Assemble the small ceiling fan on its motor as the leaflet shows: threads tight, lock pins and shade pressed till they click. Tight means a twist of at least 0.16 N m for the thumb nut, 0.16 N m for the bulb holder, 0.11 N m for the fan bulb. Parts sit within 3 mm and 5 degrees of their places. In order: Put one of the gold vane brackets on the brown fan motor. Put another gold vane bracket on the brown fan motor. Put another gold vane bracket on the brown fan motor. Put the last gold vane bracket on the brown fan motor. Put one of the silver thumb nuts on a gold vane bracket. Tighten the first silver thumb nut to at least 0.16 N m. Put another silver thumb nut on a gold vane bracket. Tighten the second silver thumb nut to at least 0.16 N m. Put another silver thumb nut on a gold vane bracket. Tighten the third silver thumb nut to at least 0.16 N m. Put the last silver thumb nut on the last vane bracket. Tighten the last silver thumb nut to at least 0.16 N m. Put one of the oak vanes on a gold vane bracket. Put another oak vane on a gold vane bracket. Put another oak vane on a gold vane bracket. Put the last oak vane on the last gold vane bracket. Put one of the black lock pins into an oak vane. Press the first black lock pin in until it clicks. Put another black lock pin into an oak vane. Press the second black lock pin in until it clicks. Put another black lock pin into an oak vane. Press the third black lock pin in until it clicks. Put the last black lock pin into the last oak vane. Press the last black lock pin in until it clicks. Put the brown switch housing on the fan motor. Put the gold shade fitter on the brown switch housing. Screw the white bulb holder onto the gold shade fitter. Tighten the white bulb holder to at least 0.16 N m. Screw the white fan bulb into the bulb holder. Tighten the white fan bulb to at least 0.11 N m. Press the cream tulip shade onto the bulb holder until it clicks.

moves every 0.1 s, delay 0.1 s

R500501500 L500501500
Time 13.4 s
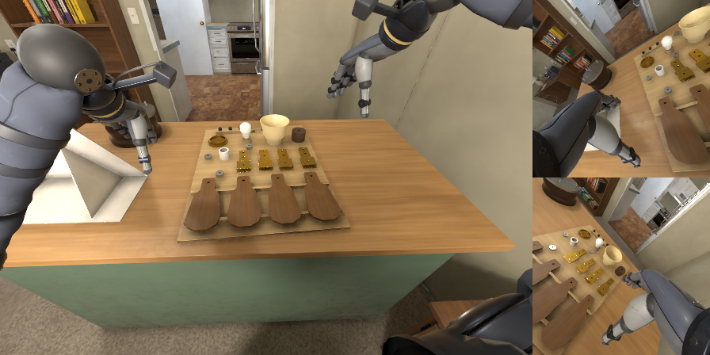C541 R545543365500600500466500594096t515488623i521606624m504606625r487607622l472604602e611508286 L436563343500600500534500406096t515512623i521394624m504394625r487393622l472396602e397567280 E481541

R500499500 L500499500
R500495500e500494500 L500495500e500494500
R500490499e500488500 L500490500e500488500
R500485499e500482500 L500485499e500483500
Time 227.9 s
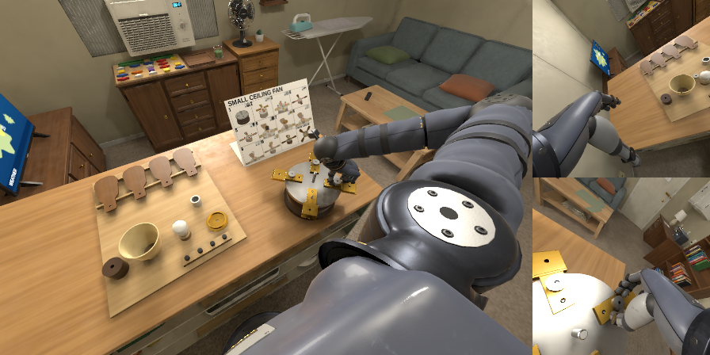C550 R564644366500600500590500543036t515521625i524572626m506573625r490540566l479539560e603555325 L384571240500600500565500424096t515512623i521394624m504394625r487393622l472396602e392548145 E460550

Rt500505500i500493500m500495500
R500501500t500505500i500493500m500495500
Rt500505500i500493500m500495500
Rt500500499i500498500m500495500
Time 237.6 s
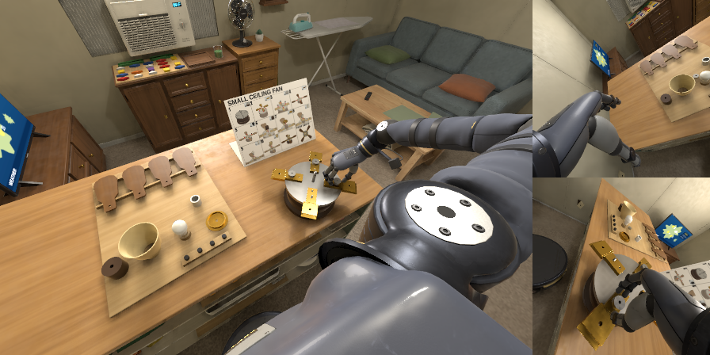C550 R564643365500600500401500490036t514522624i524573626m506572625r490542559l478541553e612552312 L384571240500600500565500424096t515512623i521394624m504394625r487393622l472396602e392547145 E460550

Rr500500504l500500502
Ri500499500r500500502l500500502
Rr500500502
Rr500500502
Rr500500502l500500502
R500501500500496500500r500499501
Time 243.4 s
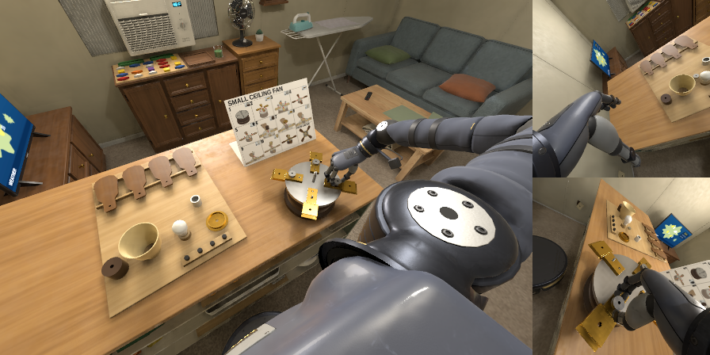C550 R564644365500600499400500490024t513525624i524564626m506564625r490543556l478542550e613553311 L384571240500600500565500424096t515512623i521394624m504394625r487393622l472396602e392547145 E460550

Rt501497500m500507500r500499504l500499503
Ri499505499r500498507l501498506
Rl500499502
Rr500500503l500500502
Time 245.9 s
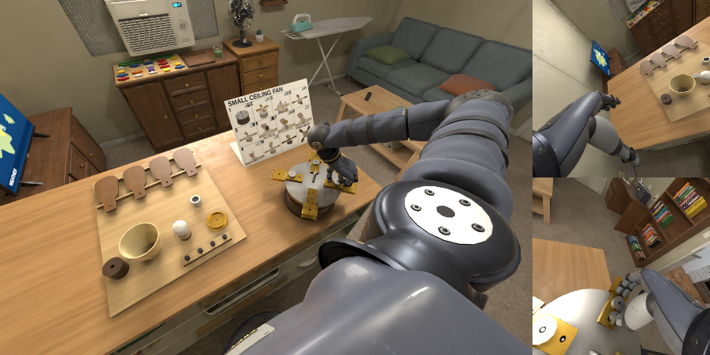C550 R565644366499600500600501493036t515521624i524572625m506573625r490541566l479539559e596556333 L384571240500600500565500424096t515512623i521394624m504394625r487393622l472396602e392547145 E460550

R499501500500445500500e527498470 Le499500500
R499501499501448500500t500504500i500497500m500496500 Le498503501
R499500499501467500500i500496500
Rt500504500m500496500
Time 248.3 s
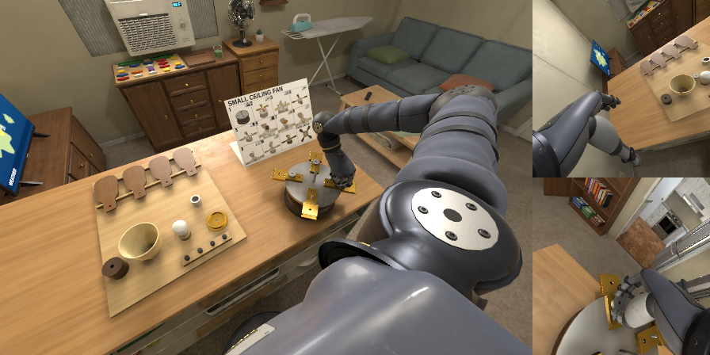C550 R564644365500600500557500418019t515528624i524562625m507563625r491541557l479541552e592556336 L384571240500600500565500424096t515512623i521394624m504394625r487393622l472396602e392548145 E460550

R501502499501556501500
R501502499501556500500m499491496r500501499
R501502499500556500500
R501502499500556501500
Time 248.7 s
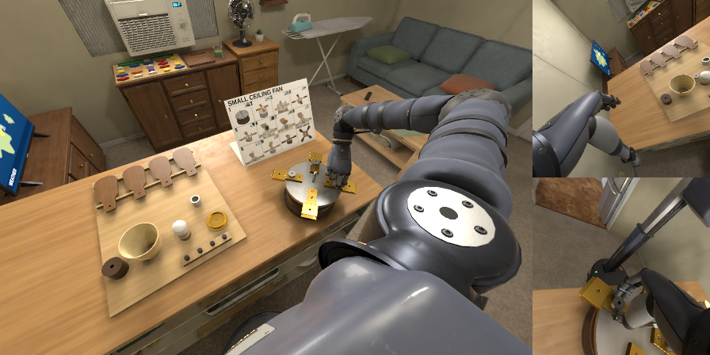C550 R564644365501600500477500403019t515528624i524562625m506563625r490542556l479541551e595556333 L384571240500600500565500424096t515512623i521394624m504394625r487393622l472396602e392548145 E460550

R501502499501556501500
R501502499501556500500e529496465
R501502499501556500500 Le499501501
R501501500501552501500t502514496i499495498m500493497e526496460 Le500498499
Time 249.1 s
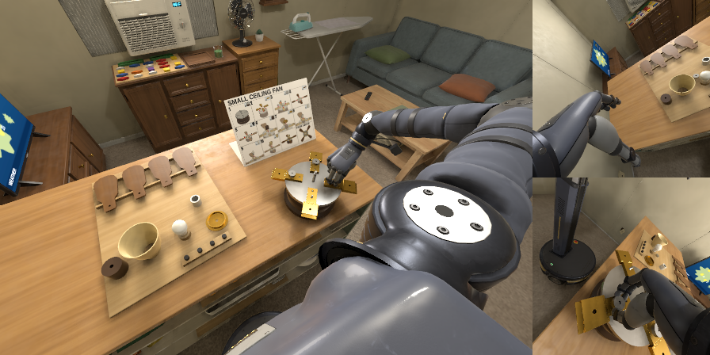C550 R564643366501600500412500452019t515528624i524562625m506563625r490543556l479541551e606553322 L384570240500600500565500424096t515512623i521394624m504394625r487393622l472396602e392547145 E460550

R501501500501533501500t501505499i500498499m500497499
Rt500499500i500501500m500501500
Rt500498500i500502500m500502500
Rt500497500i500503500m500503500
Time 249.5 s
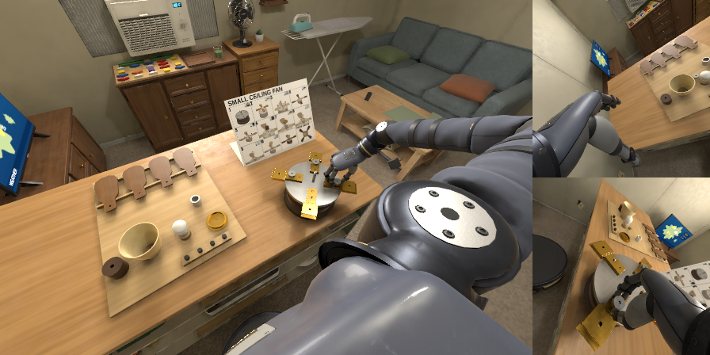C550 R564644366500600500401500490022t514527624i524564625m506565625r490543556l479541551e612553312 L384571240500600500565500424096t515512623i521394624m504394625r487393622l472396602e392548145 E460550

Rt500496500i500504500m500503500
Rt500495500i500506500m500506500r500500503l500500503
Ri500506500r500499504l500499503
Rr500498507l501498506
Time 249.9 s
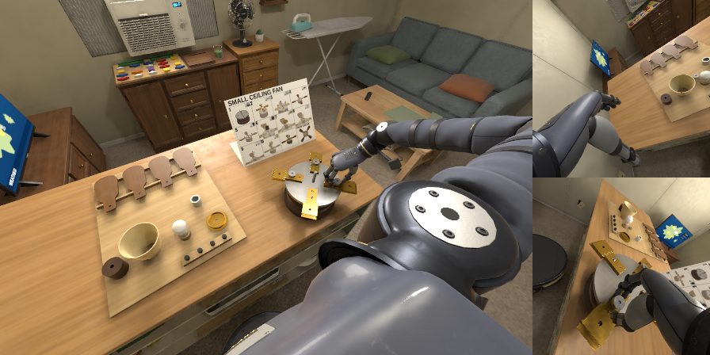C550 R564644366500600500401500489032t514523624i524569625m506570625r490542558l478541553e613553311 L384571240500600500565500424096t515512623i521394624m504394625r487393622l472396602e392548145 E460550

Rl500498504
Rr500501503l500500503
Rr500500502l500500502
Rr500500502
hold
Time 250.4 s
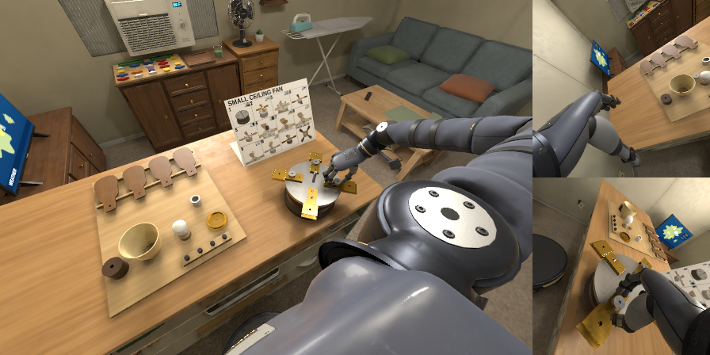C550 R564644366500600500401500489036t514521624i524572625m506572625r490541565l479539558e613553311 L384571240500600500565500424096t515512623i521394624m504394625r487393622l472396602e392548145 E460550

Rr500499501l500500501
R500502500500497500500
R500502499500477500500
R500501499499456499500
R500501501499446499500
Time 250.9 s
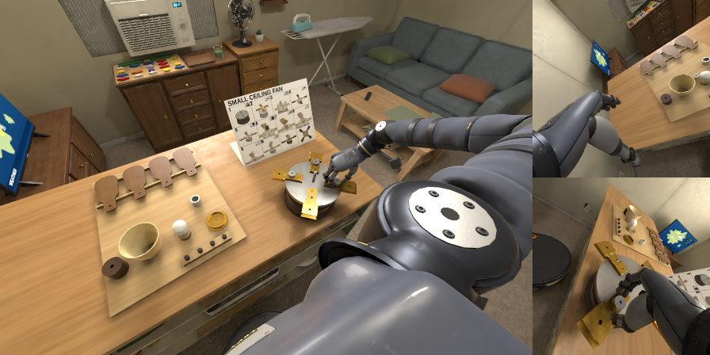C550 R564644365500600501403500475036t514521624i524572625m506572625r490540566l478539559e611553315 L384571241500600500565500424096t515512623i521394624m504394625r487393622l472396602e392548145 E460550

R500502501499444500500
R500501500500444500500
R500501499500444499500
R501501499500443499500
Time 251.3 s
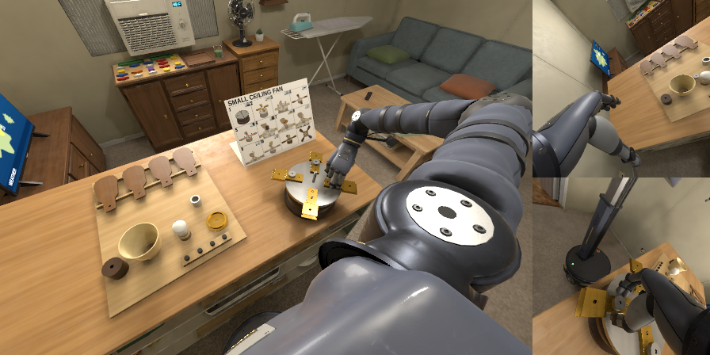C550 R564644365499600500451500413036t514521624i524572625m506572625r490540566l478539559e600555328 L384571240500600500565500424096t515512623i521394624m504394625r487393622l472396602e392548144 E460550

R501501500500443499500e483499517
R500501501500444499500
R499500501500444499500
R500501500500443499500
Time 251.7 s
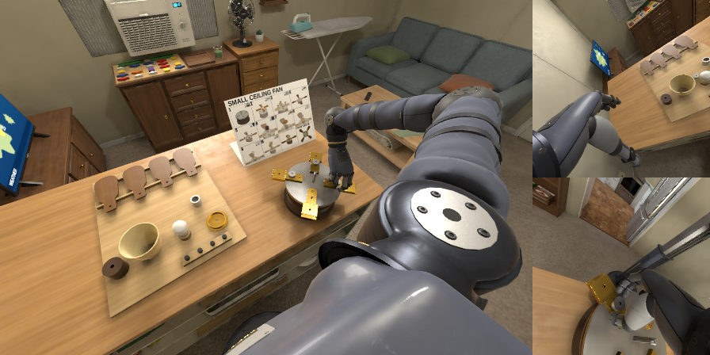C550 R565644365499600501533501405036t514521624i524572625m506572625r490540566l478539559e593556335 L384571240500600500565500424096t515512623i521394624m504394625r487393622l472396602e392548145 E460550

R500501500500444499500
R500501500500444499500
R500501500500444500500
R500501500500445500500
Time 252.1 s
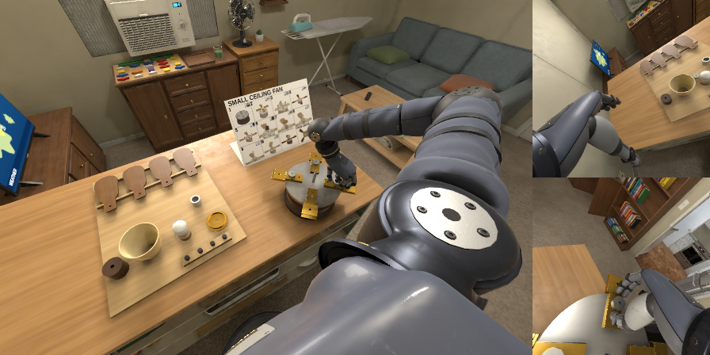C550 R565644366500600500593500462036t514521624i524572625m506572625r490540566l478539559e594556334 L384571240500600500565500424096t515512623i521394624m504394625r487393622l472396602e392548145 E460550

R500501500501445500500
R500501500501444500500e527498469
R500501499501448500500t501503500i500498500m500496500
R500500499501468500500t501504500i500497500m500495500
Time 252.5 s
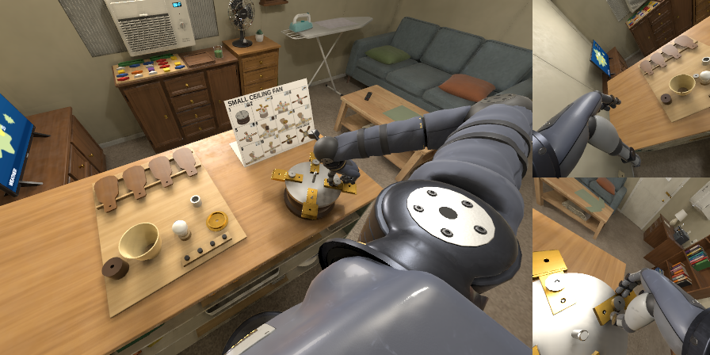C550 R565644366500600500590500544036t514521624i524572625m506572625r490540566l478539559e603555325 L384571240500600500565500424096t515512623i521394624m504394625r487393622l472396602e392548145 E460550

R500500499500489500500e508500488
Rt500503500i500497500m500495500
Rt500503500m500495500
Ri500497500m500495500
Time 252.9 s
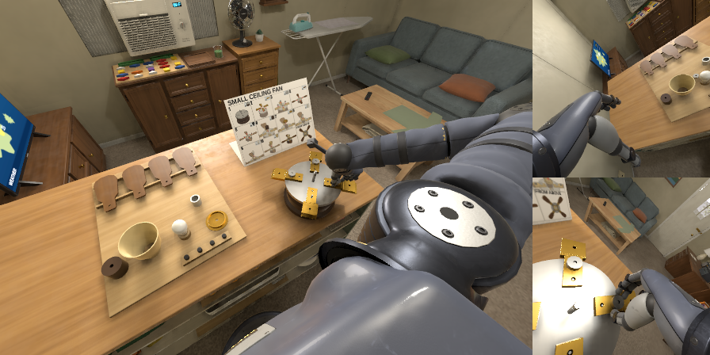C550 R564643366500600500574500567027t515525624i524569625m506566625r490540566l478539559e608554319 L384570240500600500565500424096t515512623i521394624m504394625r487393622l472396602e391548145 E460550

Rt500503501i500497501m500501500
Rt500503501
Rt500499500i500496500
Rt500504499i499498499m500498499
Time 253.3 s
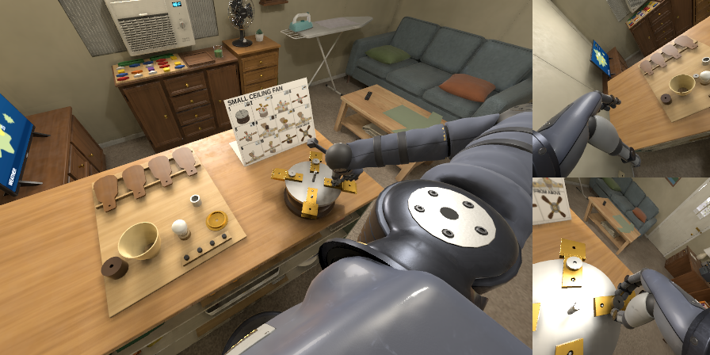C550 R564643366500600500574500567023t515527625i524566626m506565625r490540566l478539559e608554319 L384570241500600500565500424096t515512623i521394624m504394625r487393622l472396602e391548145 E460550

Rt500510497i499495498m500494498r500501498l501500498
Rr500500497
R500501500500503500500t501511498r500500497l501500497
R501502500500523500500t501512497i499494499m500495499r500500497
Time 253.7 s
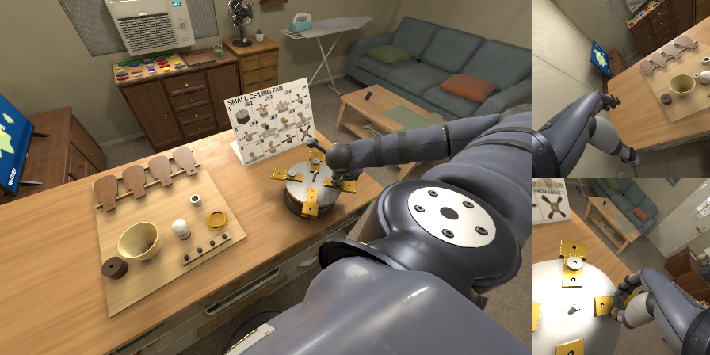C550 R564643365500600500574500567021t515529624i524565625m506564625r490540564l479539558e608554319 L384570240500600500565500424096t515512623i521394624m504394625r487393622l472396602e392548145 E460550

R501502500500545500500t501514496i499493498m500494498r500500497l501500498
R500502501500554500500t502515495r500500497l500500498e473501532
R500502502500556500500t504517495i499492498m500495498r500500497l500500498
R501501501500557500500t505518495i499491498m500494498l500500498
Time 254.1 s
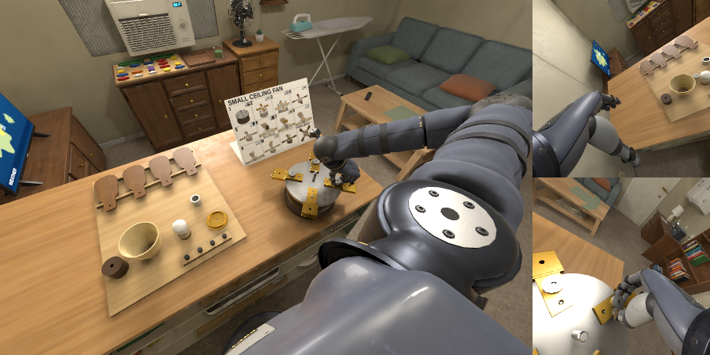C550 R565644365499600500598501519018t513530624i524564625m506562624r490540561l479539555e600555329 L384571241500600500565500424096t515512623i521394624m504394625r487393622l472396602e392548145 E460550

R502501501499557500500t506519494r500501497l500501498e483499517
R502502501499557500500l500501498
R502502501500557500500i498492497
R503502500500556500500t507520494r499501499l500501499
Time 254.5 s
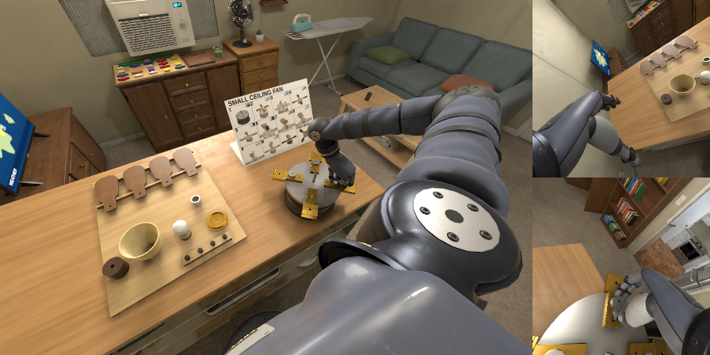C550 R564644365500600500580501440018t513530624i524563625m506562625r491541557l479540552e592556336 L384571240500600500565500424096t515512623i521394624m504394625r487393622l472396602e392548145 E460550

R503502500499556500500
R503502500499557500500
R503501499500557500500r500502499l500501499
R503501499500557500500
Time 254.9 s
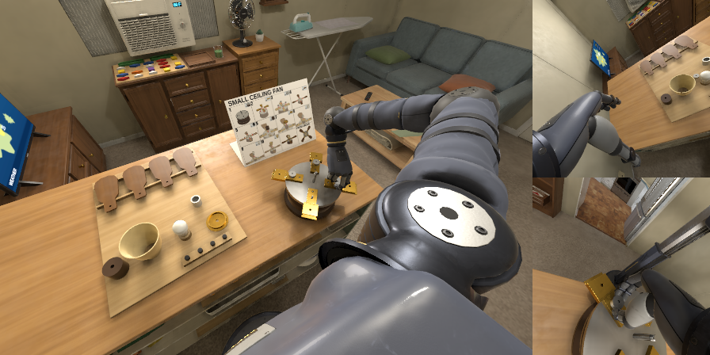C550 R564644365500600500509500400018t513530624i524564625m506562625r490542557l478541552e593556335 L384571240500600500565500424096t515512623i521394624m504394625r487393622l472396602e392548145 E460550

R503502498500557500500
R503502498500557500500
R503501497500557500500e530496464 Le499500500
R502501497501557500500t508520494m499494497
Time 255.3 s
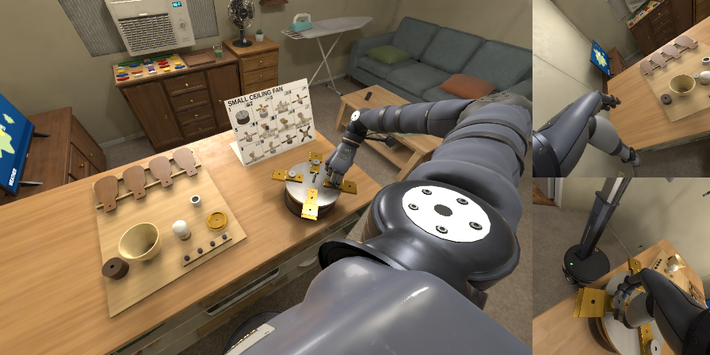C550 R564644366501600500432500427018t513530624i524563625m506562625r490543556l478542551e602555326 L384571240500600500565500424096t515512623i521394624m504394625r487393622l472396602e392548144 E460550

R501502497501553501500
R502501497500534501500t512519494m499492497
R501501498500513501500
Rt516518494m500490496
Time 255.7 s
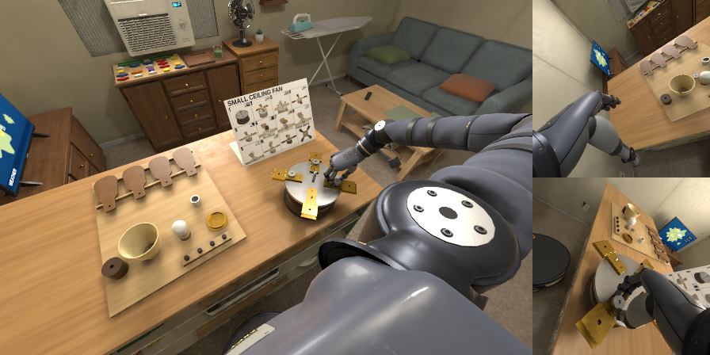C550 R564644366500600500401500488017t508531623i524563625m505564625r490543556l478542551e612553313 L384571240500600500565500424096t515512623i521394624m504394625r487393622l472396602e392547145 E460550

hold
Rt512514496i498493498m500495498
Rt503505499i499497499m500499499
Rt499499500i500501500m500502501
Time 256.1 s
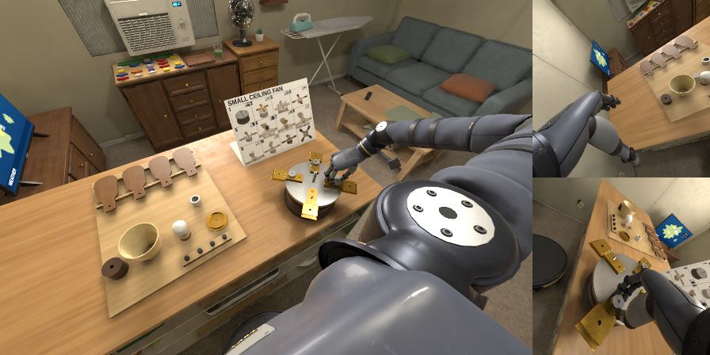C550 R564644366500600500401500490016t510531623i525564625m505561624r490543556l478542551e612552312 L384571240500600500565500424096t515512623i521394624m504394625r487393622l472396602e392547144 E460550

Rt499498500i500502500m500503500
R501501497t501497500i500503500m500504500
Rt501496500i500504500m500504500
Rt505493500i500505500m500508500r500498504l500498503
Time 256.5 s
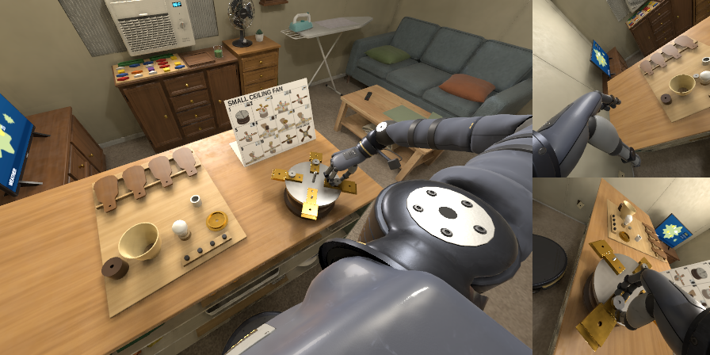C550 R564644366500600500400500490023t508528623i525566625m505565625r490543556l478542551e612552312 L384571240500600500565500424096t515512623i521394624m504394625r487393622l472396602e392547145 E460550

Rt506493501m501506501l500499503
Rt505496501i499503501r500498507l501498506
Rm501501500r500500504l501499503
R499498500t501499500i499503500m500502499r500500504
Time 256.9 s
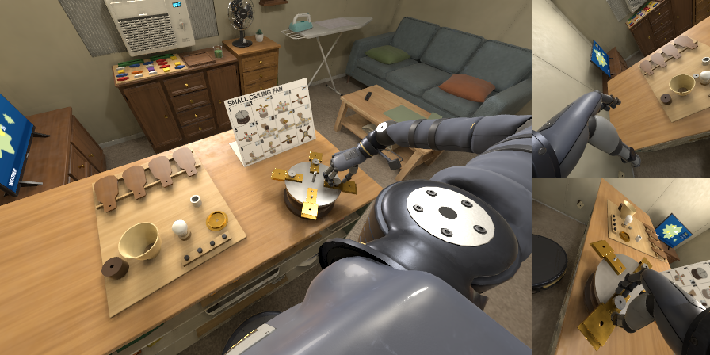C550 R564644365500600500400500490036t514521624i524571625m506572626r490541560l478540554e612552312 L384571240500600500565500424096t515512623i521394624m504394625r487393622l472396602e392547145 E460550

R497484499m500501500r500500502l500500502e505500490
R491470498m500501500r500500502e507499486
R472468495500498500500r500500502e505498493
R452475491500497500500l500500502 Le499501501
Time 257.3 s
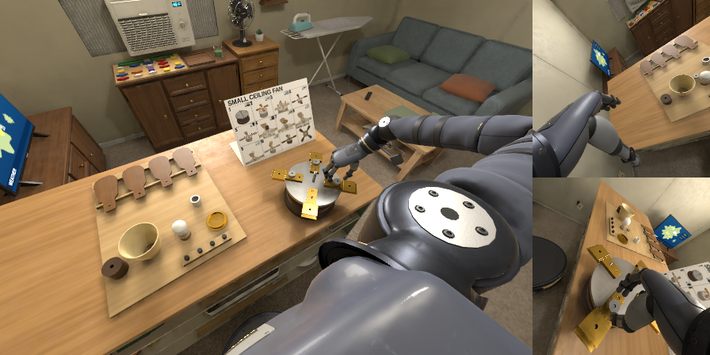C550 R562637365500600500400500490039t514520624i523574625m506574625r490541564l478540558e614552308 L384571240500600500565500424096t515512623i521394624m504394625r487393622l472396602e392547145 E460550

R441486489500497500500r500499501
R437494490500497500500
R435499492500496500500
R436502493500496500500
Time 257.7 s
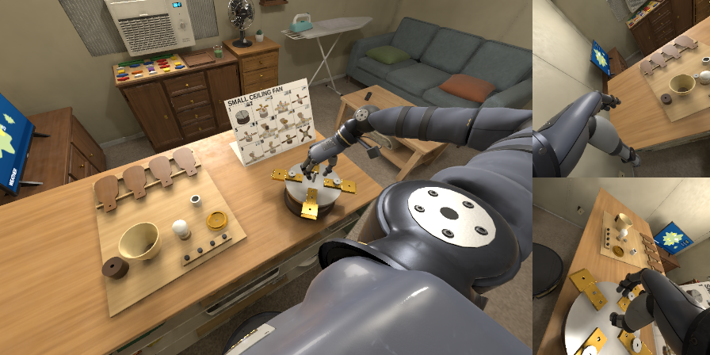C550 R539630361500600500401500485039t514520624i523574625m506574625r490540566l478540559e611552314 L384571240500600500565500424096t515512623i521394624m504394625r487393622l472396602e392548145 E460550

R437504495500496501500l501499500
R436506496500497501500
R436508493500497501500
R437509489500496500500
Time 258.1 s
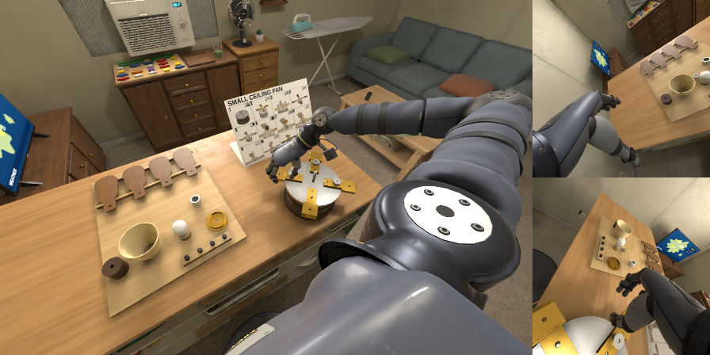C550 R511631358501600500402500480039t514520624i523574625m506574625r490540566l479539560e598555331 L384571240500600500565500424096t515512623i521394624m504394625r487393622l472396602e392548145 E460550

R439509484500496500500e455506532
R440510481500497501500e452503529
R440510481501497501500e450506525
R439512483501496500500e445509522
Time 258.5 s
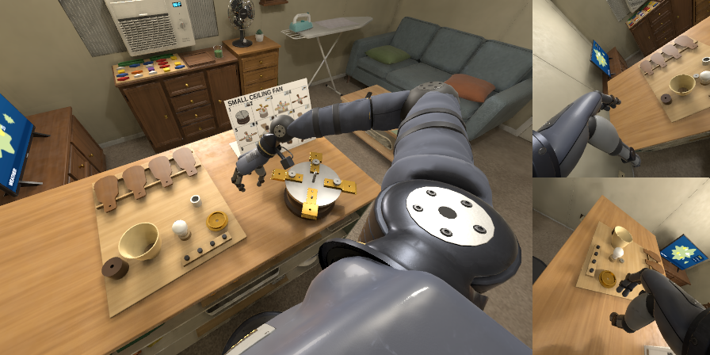C550 R484635352501600499403500474039t514520624i523574625m506574625r490540566l479539560e578558344 L384571240500600500565500424096t515512623i521394624m504394625r487393622l472396602e392548145 E460550

R439513486500496500500e441510518
R438514488500497501500e439509513
R439517489500497501500e439512507
R440519489501496501500
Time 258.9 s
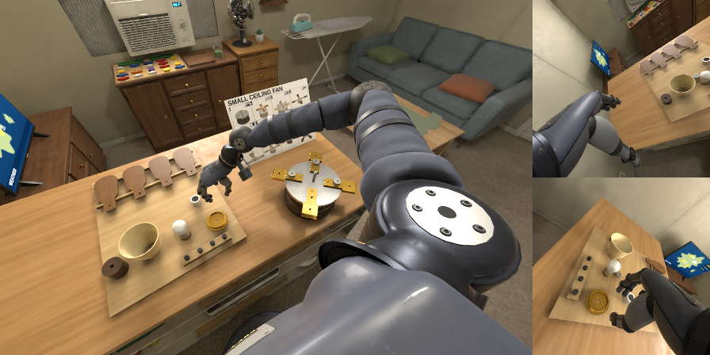C550 R457640345501600499405500469039t514520624i523574625m506574625r490540566l479539560e552562352 L384571240500600500565500424096t515512623i521394624m504394625r487393622l472396602e392548145 E460550

R441522489501496501500
R442525490501497501500
R448533491500498500500
R456540492500498500500
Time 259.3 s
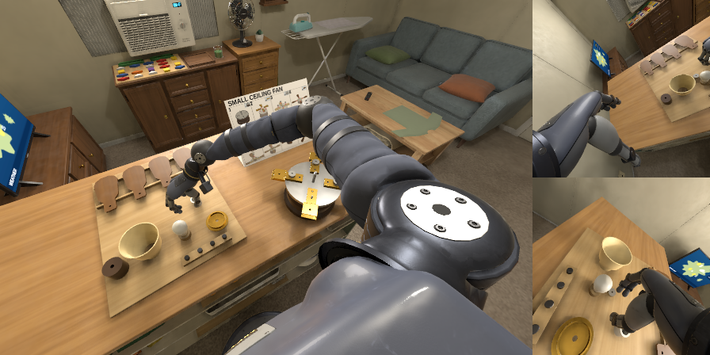C550 R431649340500600500407500464039t514520624i523574625m506574625r490540566l479539560e525571350 L384571240500600500565500424096t515512623i521394624m504394625r487393622l472396602e392548145 E460550

R474542496501498501500
R491537500
R500523502
hold
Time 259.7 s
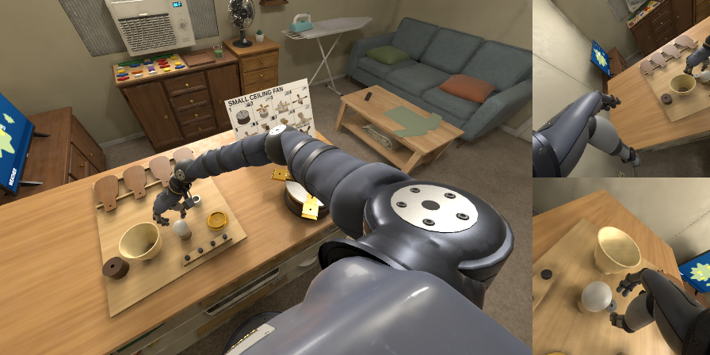C550 R419665338501600499408500462039t514520624i523574625m506574625r490540566l479539560e511584342 L384571241500600500565500424096t515512623i521394624m504394625r487393622l472396602e393548145 E460550

R502502501
hold
hold
hold
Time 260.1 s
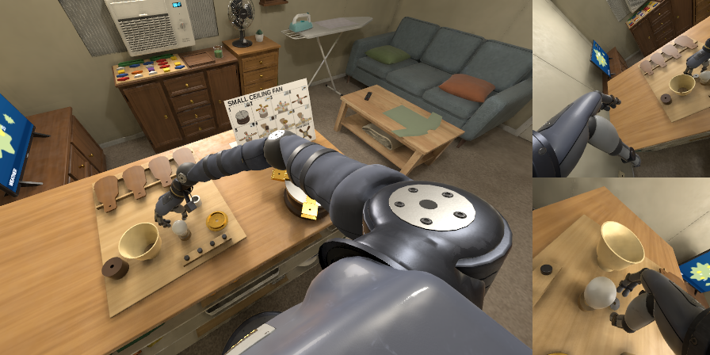C550 R419667338500600500408500462039t514520624i523574625m506574625r490540566l479539560e510585341 L384571240500600500565500424096t515512623i521394624m504394625r487393622l472396602e392548145 E460550

hold
hold
hold
R499511500
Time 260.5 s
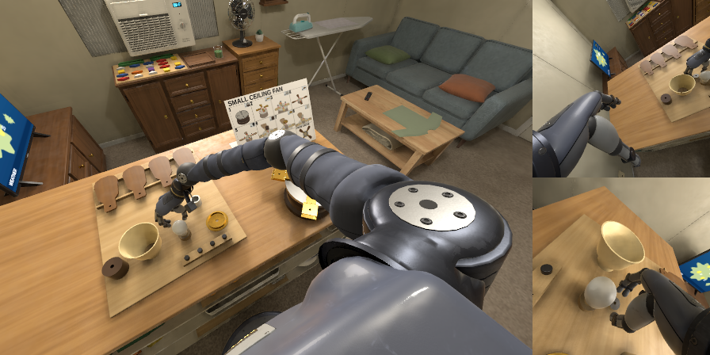C550 R419667338500600500408500462039t514520624i523574625m506574625r490540566l479539560e510585341 L384571240500600500565500424096t515512623i521394624m504394625r487393622l472396602e392548145 E460550

R498520499t501504500i500497500m500496500
R499516498i500496500m500495500
Rt500504500i500496500
Rt500504500i500496500m500495500
